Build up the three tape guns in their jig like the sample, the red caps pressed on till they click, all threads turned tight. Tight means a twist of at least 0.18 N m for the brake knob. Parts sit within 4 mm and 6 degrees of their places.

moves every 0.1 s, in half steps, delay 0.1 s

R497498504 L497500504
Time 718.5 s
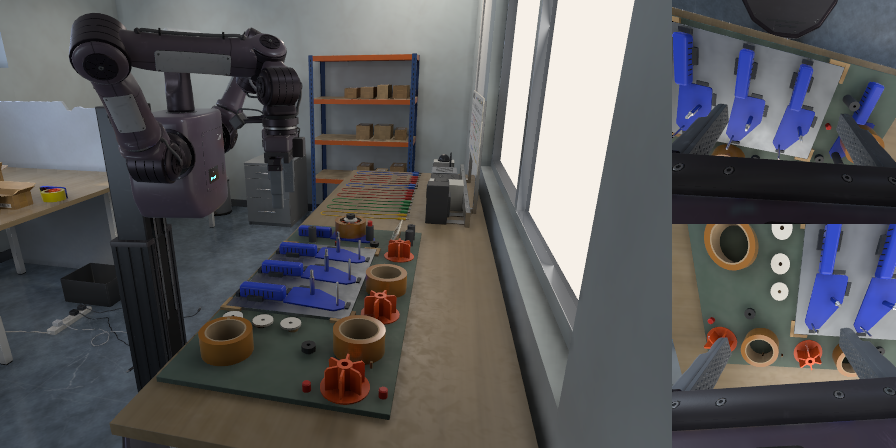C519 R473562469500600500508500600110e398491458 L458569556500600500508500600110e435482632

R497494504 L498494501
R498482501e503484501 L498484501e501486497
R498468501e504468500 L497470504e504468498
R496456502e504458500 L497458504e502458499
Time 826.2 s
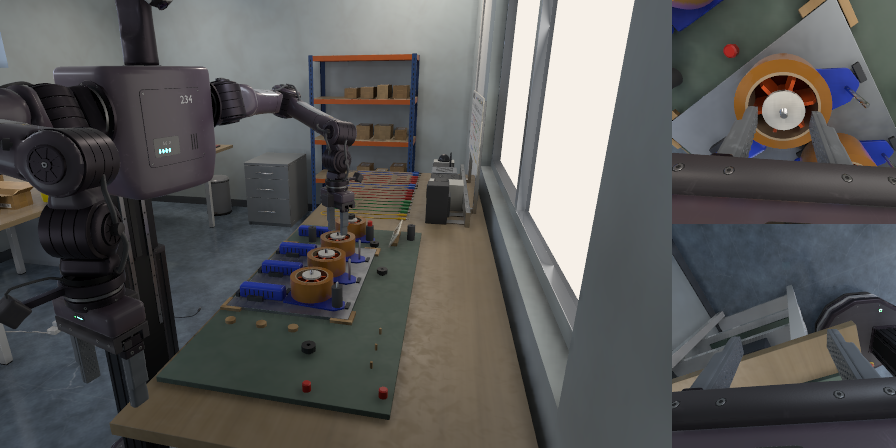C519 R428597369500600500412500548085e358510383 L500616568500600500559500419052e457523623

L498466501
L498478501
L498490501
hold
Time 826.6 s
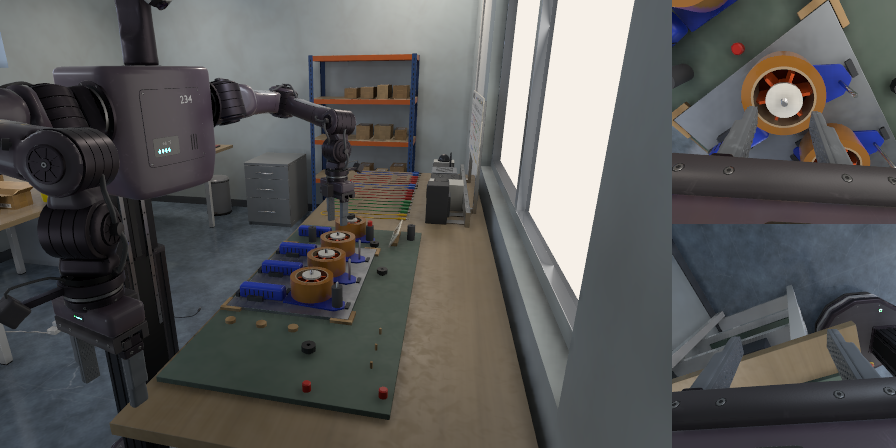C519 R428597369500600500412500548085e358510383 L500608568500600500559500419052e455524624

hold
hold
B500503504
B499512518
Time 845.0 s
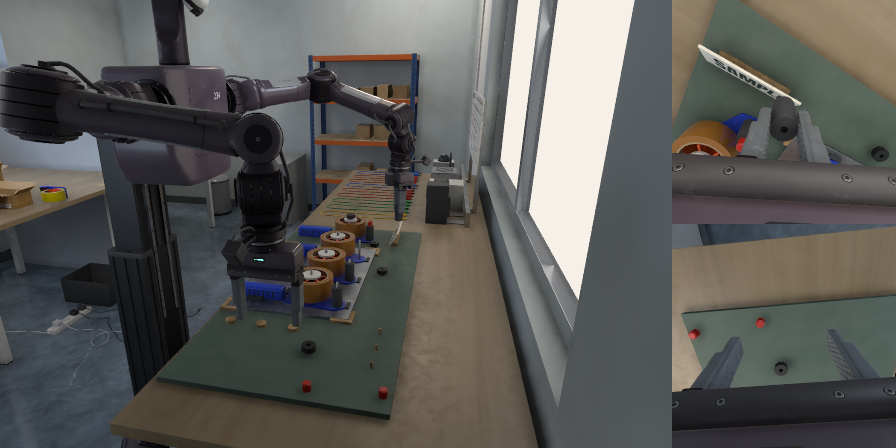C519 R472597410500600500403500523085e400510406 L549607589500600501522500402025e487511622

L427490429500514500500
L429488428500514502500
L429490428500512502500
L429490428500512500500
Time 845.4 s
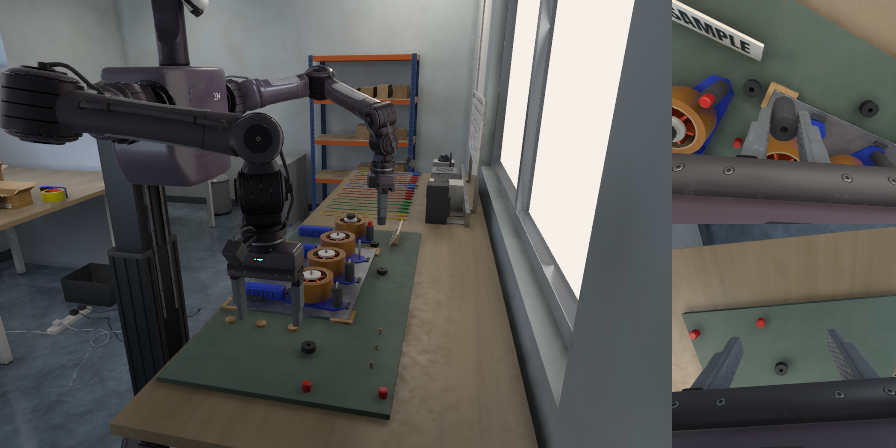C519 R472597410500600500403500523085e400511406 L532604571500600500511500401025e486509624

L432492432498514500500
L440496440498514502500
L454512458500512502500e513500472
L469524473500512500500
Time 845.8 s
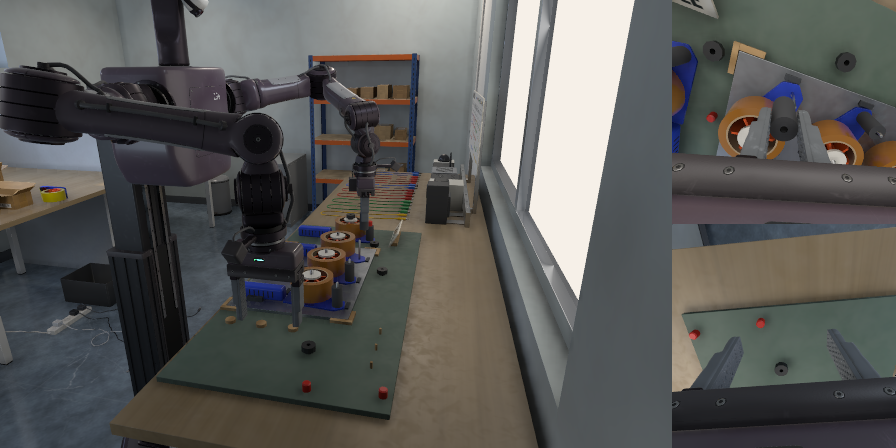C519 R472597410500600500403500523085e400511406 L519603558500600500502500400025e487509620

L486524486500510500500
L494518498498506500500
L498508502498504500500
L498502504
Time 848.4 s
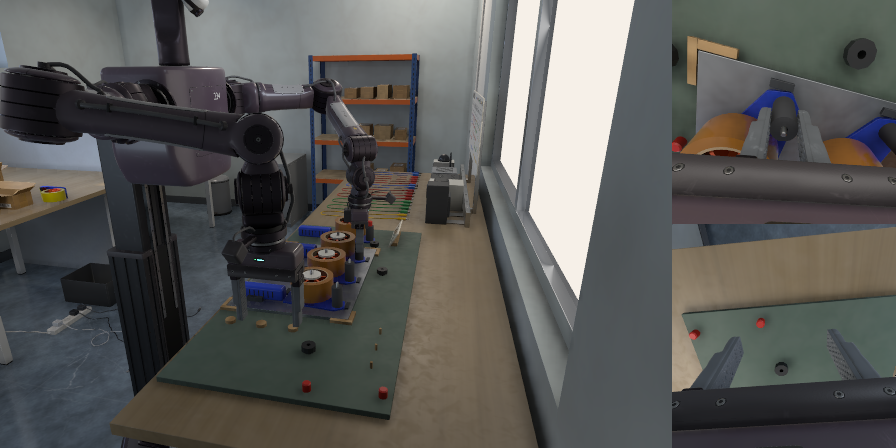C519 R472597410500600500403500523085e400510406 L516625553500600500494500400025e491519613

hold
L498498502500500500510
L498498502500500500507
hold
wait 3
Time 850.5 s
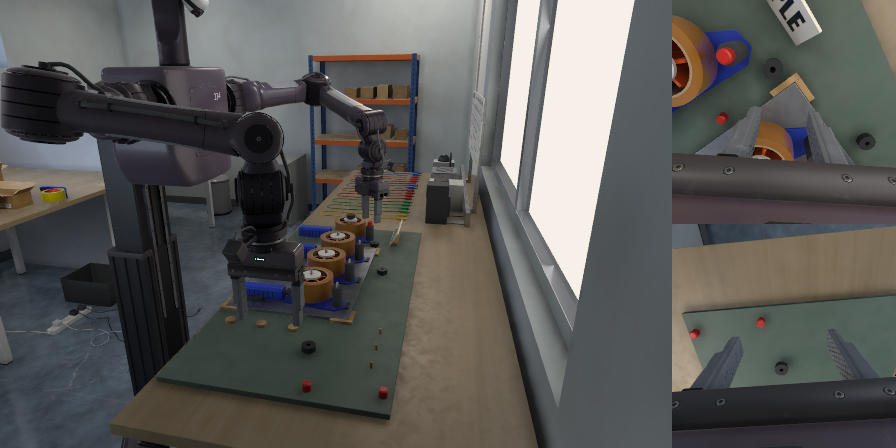C519 R472597410500600500403500523085e400511406 L527610580500600500563500422046e481515632

L509516524500440500500e500512502
L500514512502458500500
L500506504502478500500
hold
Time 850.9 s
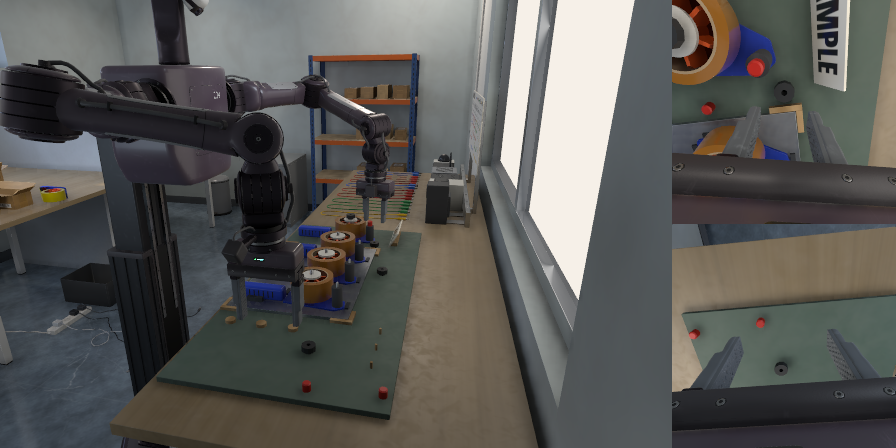C519 R472597410500600500403500523085e400510406 L529614586500600500591500459046e480517634

hold
hold
L498516502498500498500
L498538502498498498500
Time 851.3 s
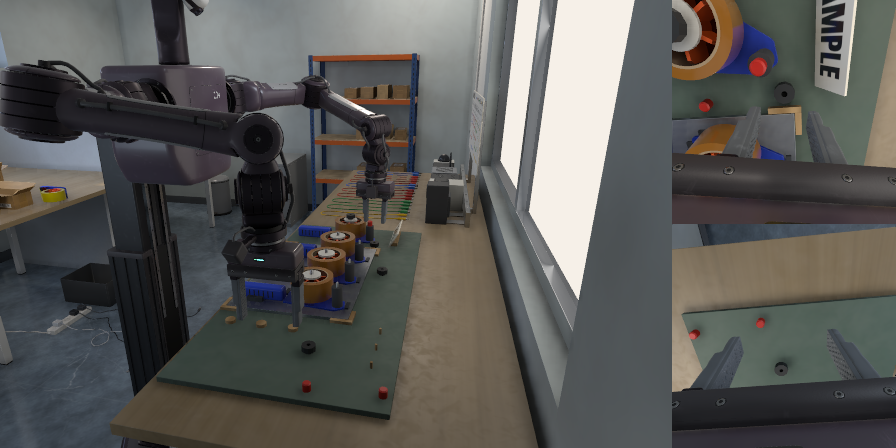C519 R472597410500600500403500523085e400510406 L529614585500600500592500462046e480517633

L496558502500498500500
L498568500
L498564500
L498552502
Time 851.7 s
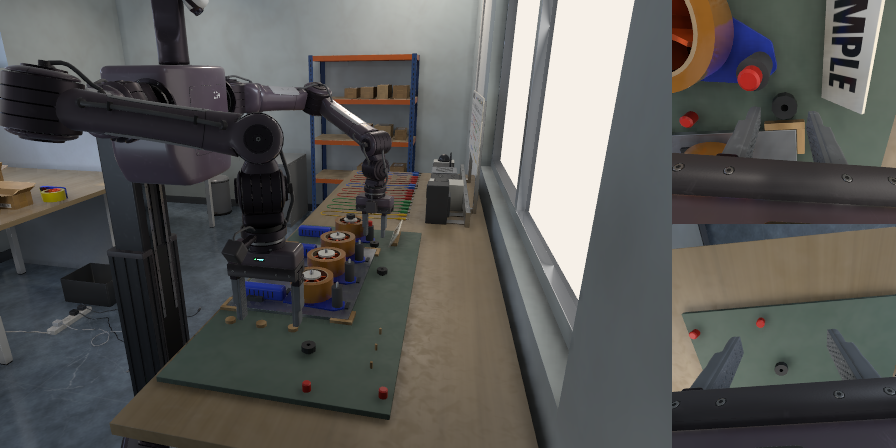C519 R472597410500600500403500523085e400510406 L529628586500600500593500463046e482522631

L498534502
L498518502
L498508500
hold
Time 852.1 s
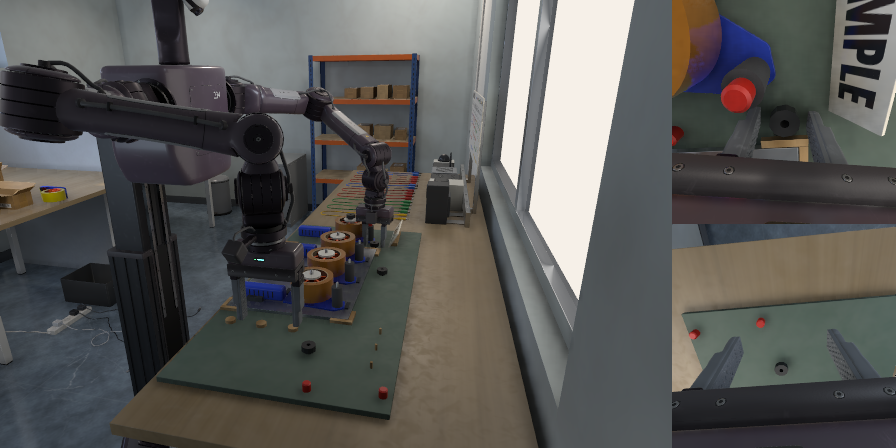C519 R472597410500600500403500523085e400510406 L529635586500600500593500463046e483526629

hold
L498498500500500500460
L498498502500500500460
L498498502500500500460
hold
L498498500500500500460
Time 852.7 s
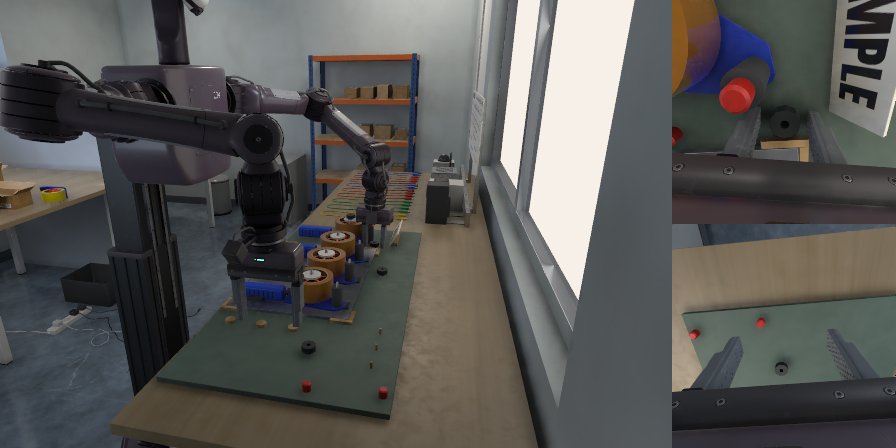C519 R472597410500600500403500523085e400510406 L529635586500600500593500463040e483526629

hold
hold
hold
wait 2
L498478502
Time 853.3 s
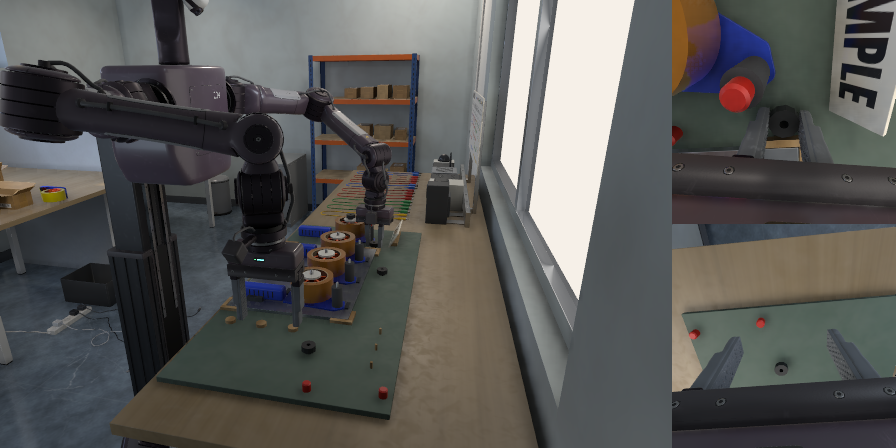C519 R472597410500600500403500523085e400510406 L529635586500600500593500463028e483526629

L498454502
L498428502
L494410500e492458514
L478408491
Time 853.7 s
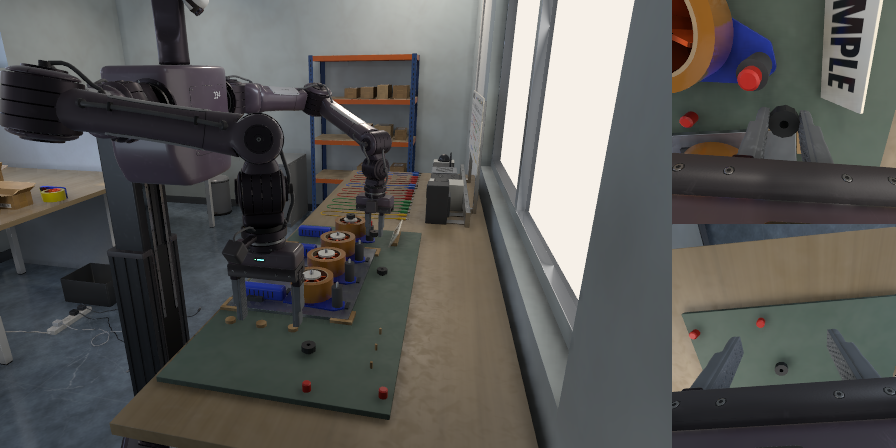C519 R472597410500600500403500523085e400510406 L529625586500600500593500463028e481522632

L457420479500496500500
L435448462500480500500
L416476451500460502500e500484498
L408492447500440502500e506486492
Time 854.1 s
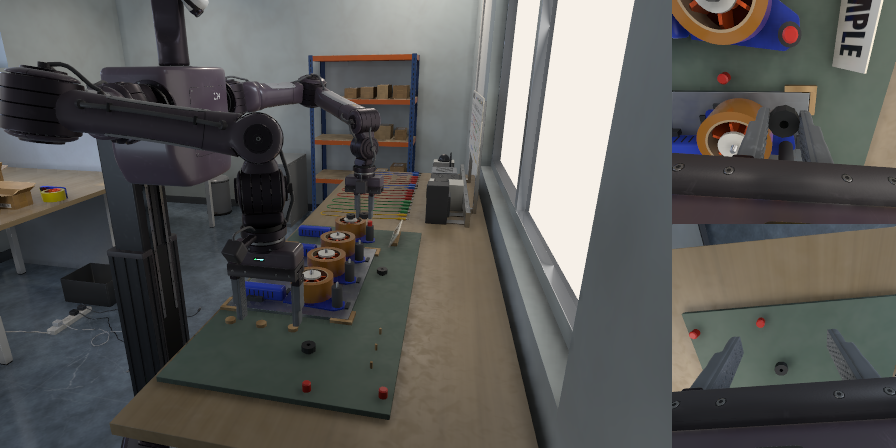C519 R472597410500600500403500523085e400510406 L518608579501600500596499473028e478516636

L412498451498424500500e506498492
L431512462498418500500
L453524476498420502500
L476526489498436502500
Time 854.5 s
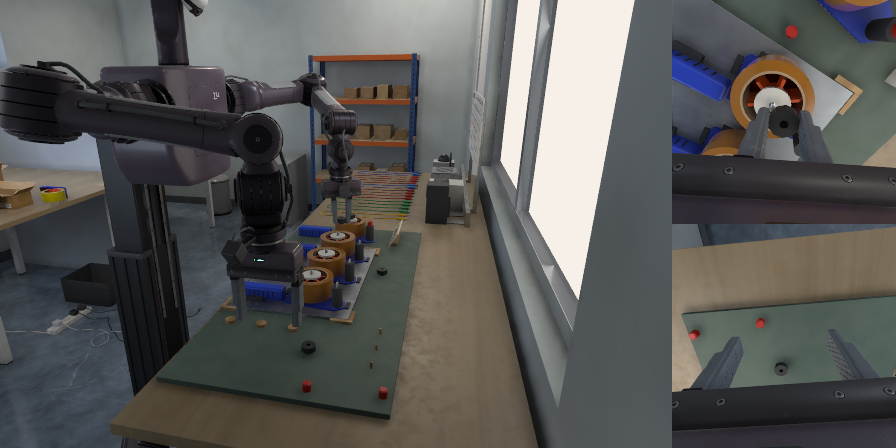C519 R471597410500600500403500523085e400510406 L502610569501600500596499529028e479515635

L492520496500456500500
L498510500500476500500
hold
hold
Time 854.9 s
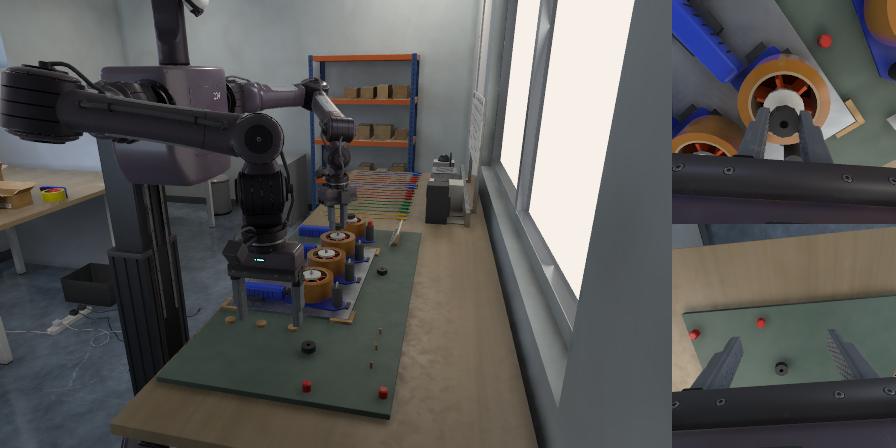C519 R472597410500600500403500523085e400510406 L500613568500600500584500555028e480519634

hold
L498502502
L498506502
L500508502
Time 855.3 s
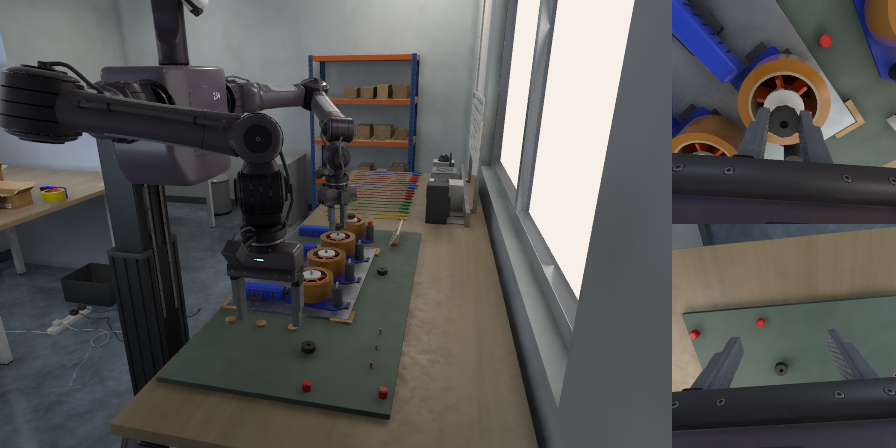C519 R472597410500600500403500523085e400510406 L500613568500600500583500555028e480519634

L500508502
L498510502
L496510502
L498508502
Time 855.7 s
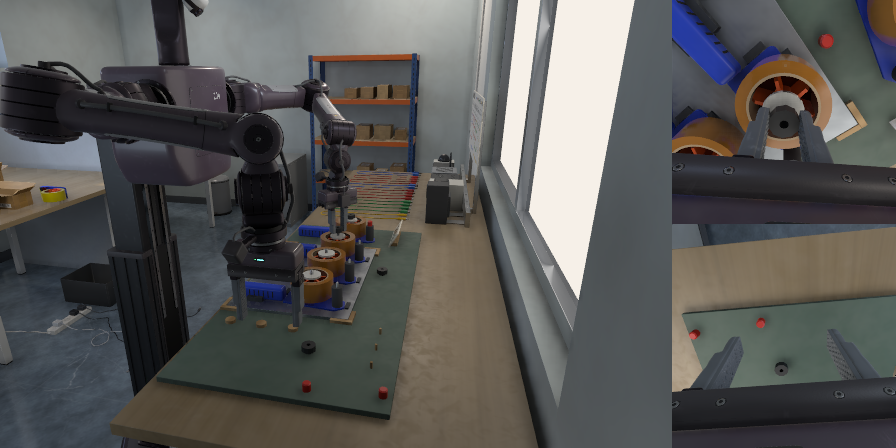C519 R472597410500600500403500523085e400510406 L500616568500600500584500555028e480520634

L498504502
hold
hold
L498502500500544500500
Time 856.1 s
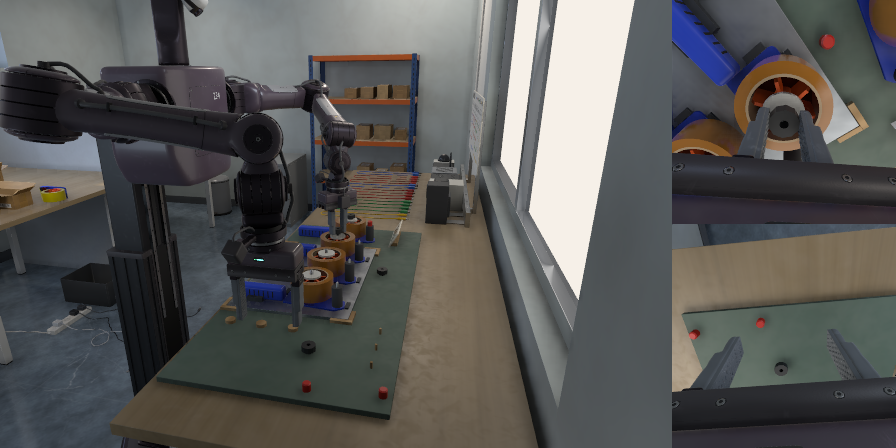C519 R472597410500600500403500523085e400510406 L500617568500600500584500555028e480520634

L498502500500590500500e506488492
L498502500500604500500
L498502500500604500500
L498502502500606500500e504486496
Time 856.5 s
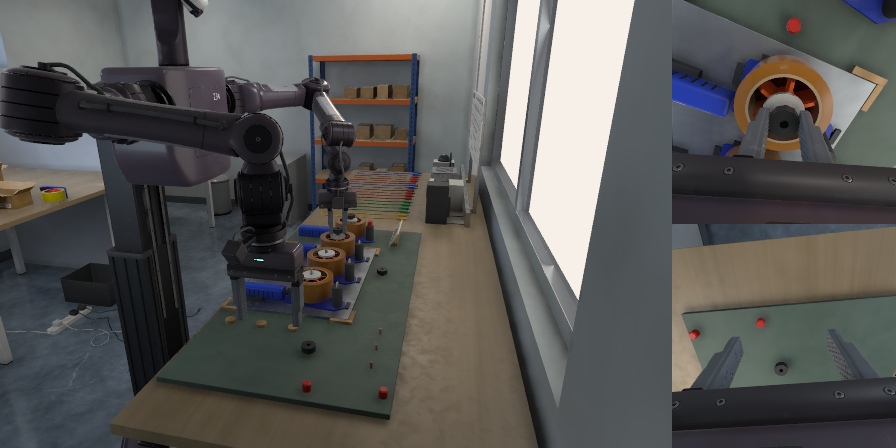C519 R472597410500600500403500523085e400511406 L500617568500600500600500496028e481518633

L498502502500606500500
L498502502500606500500
L498502502500606500500
L498502502500604500500e506482490
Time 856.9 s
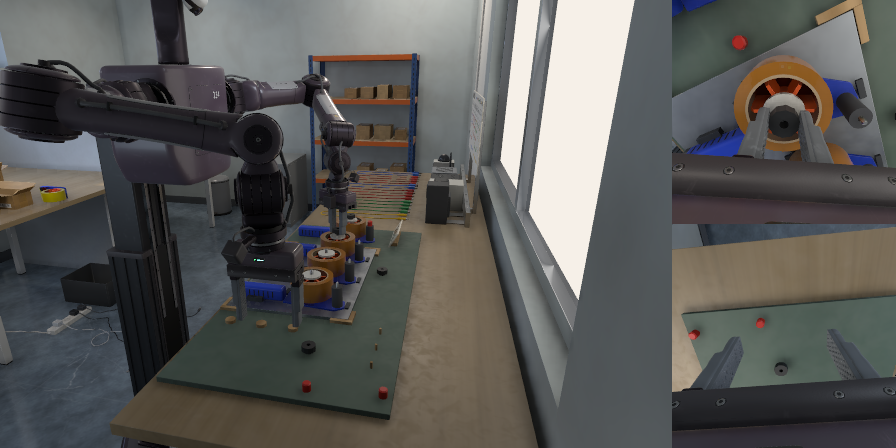C519 R472597410500600500403500523085e400510406 L500617568500600500566500425028e481516632

L498502502500604500500
L498502502500604500500
L498502502500606500500
L498502502500606500500
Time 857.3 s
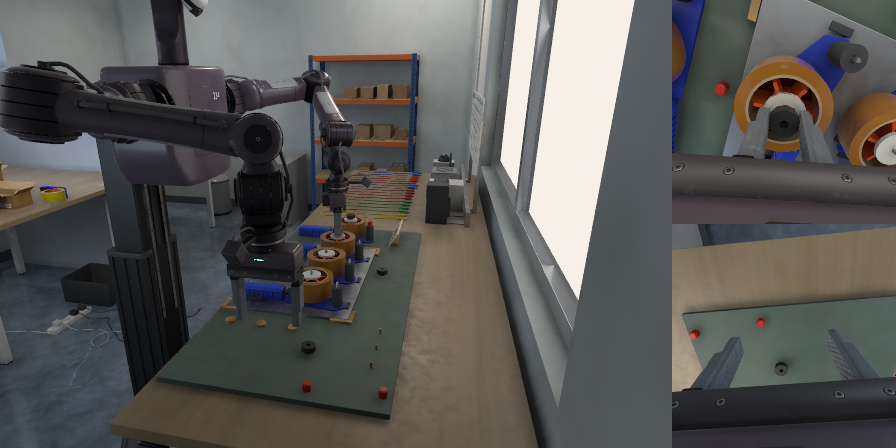C519 R472597410500600500403500523085e400510406 L500617568500600500493500400028e482512631

L498502502500606500500e502502498
L498502502500606500500
L498502502500604500500
L498502500500604498500e502504498
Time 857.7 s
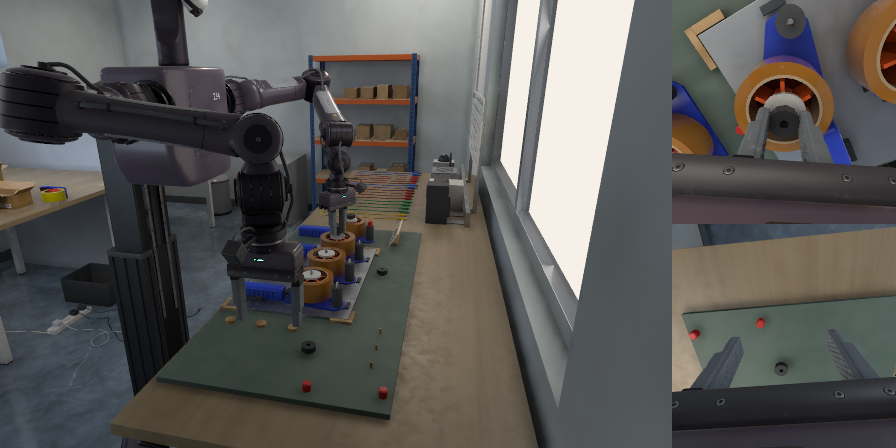C519 R472597410500600500403500523085e400510406 L500617568500600500430500429028e482512631

L498502500500606498500
L498502502500606500500
L498502500500606500500e502504500
L498502502500604500500
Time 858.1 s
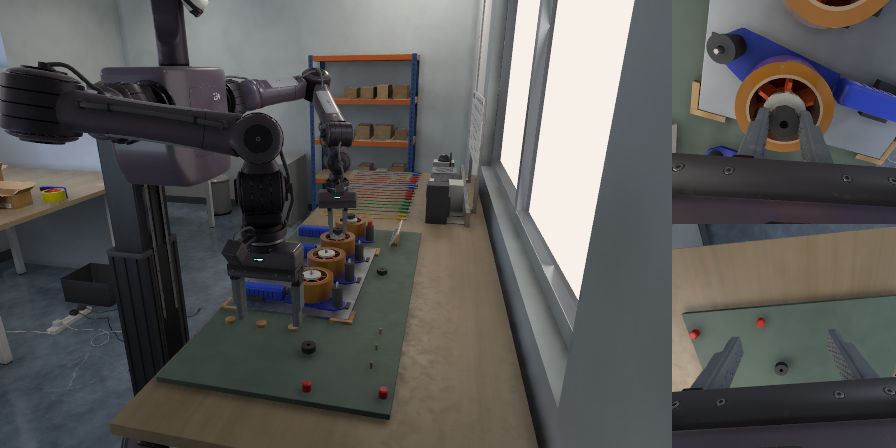C519 R472597410500600500403500523085e400511406 L500617568500600500401500511028e482511630

L498502502500604500500
L498502500500604500500
L498502500500598500510
L498502500500562500508
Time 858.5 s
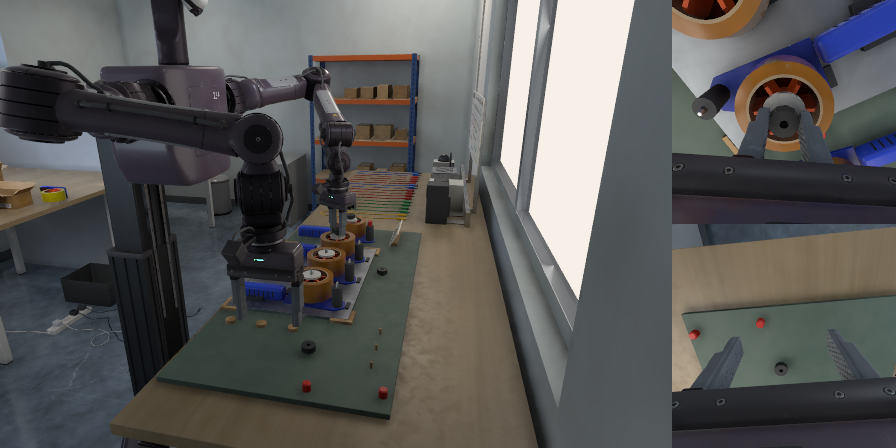C519 R472597410500600500403500523085e400510406 L500617568500600500431500572028e482510630

hold
hold
hold
hold
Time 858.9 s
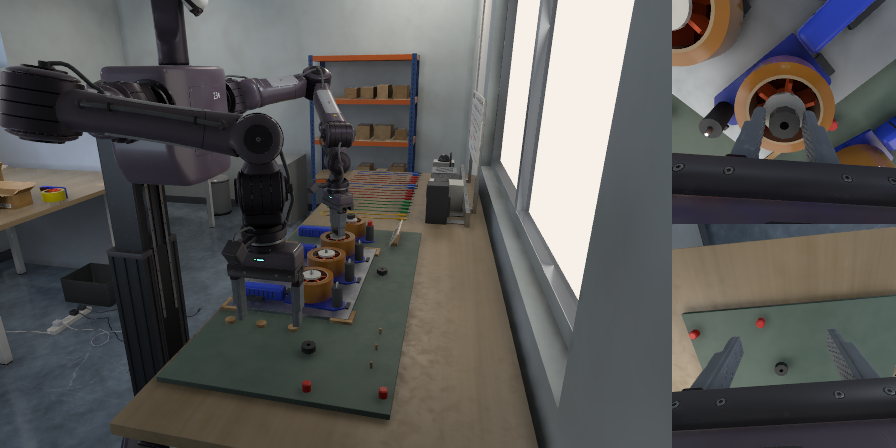C519 R472597410500600500403500523085e400510406 L500617568500600500453500588036e482510629

hold
hold
L498498502500454500500
L500498502500408500500
L498500502498392500500e498514504
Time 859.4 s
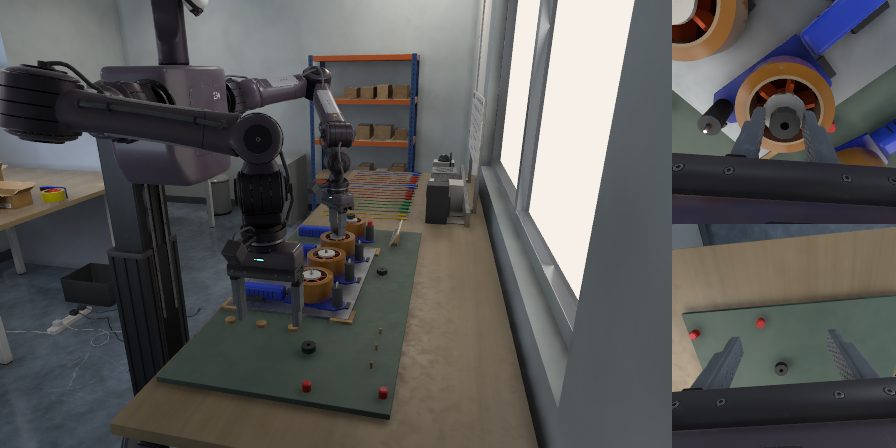C519 R472597410500600500403500523085e400510406 L500617568500600500440500580036e482510630

L498500504498390500500
L498498502500392500500
L498500502500392500500
L498500502500390500500
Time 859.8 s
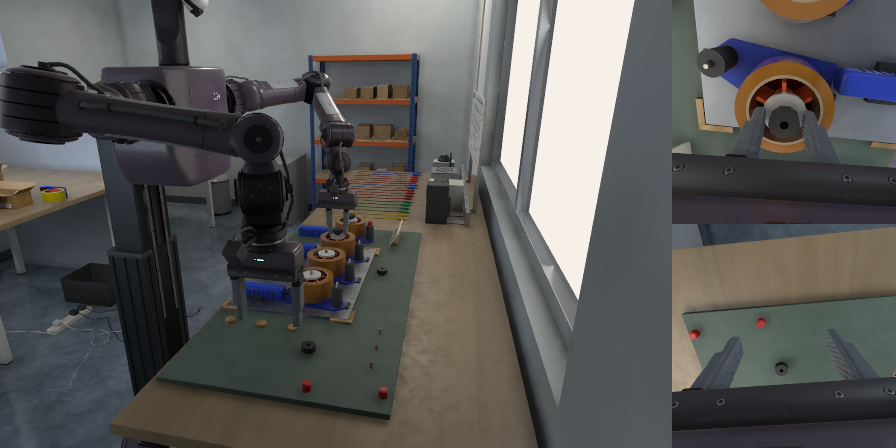C519 R472597410500600500403500523085e400510406 L500617568500600500401500510036e481514631

L500500502500390500500e500508502
L498500502500390500500
R498498502 L498498500500392500500
L498498502500392500500
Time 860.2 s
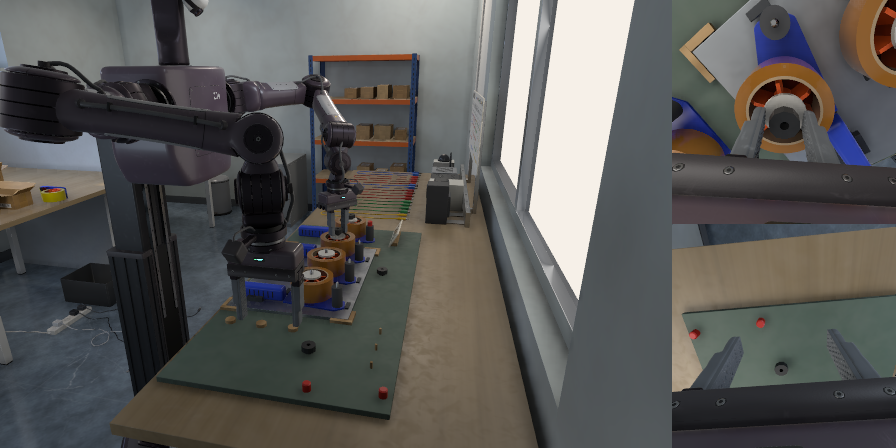C519 R472597410500600500403500523085e400510406 L500617568500600500426500433036e481517632

L500500502500390500500
L498500502500390500500e502510500
L498500502500390500500
L498498502500392500500
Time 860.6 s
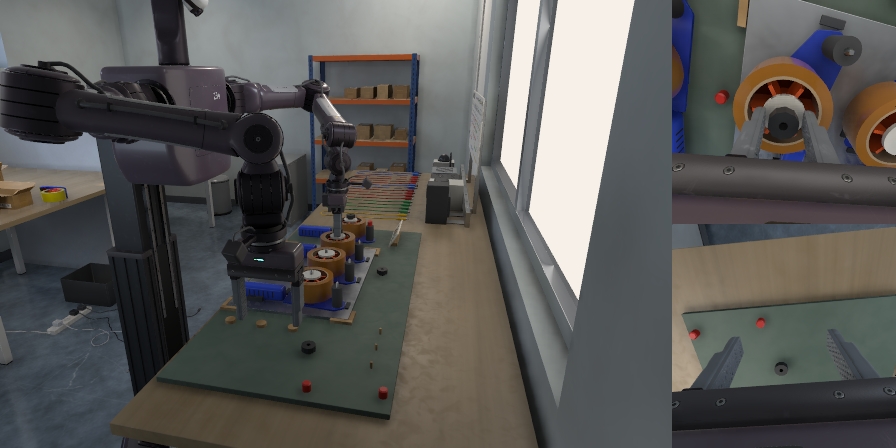C519 R472597410500600500403500523085e400510406 L500617568500600500501500400036e480520633

L498498502500392500500e500510500
L498500502500392500500
L498500502500392500500
L498500502500390500500e502510496
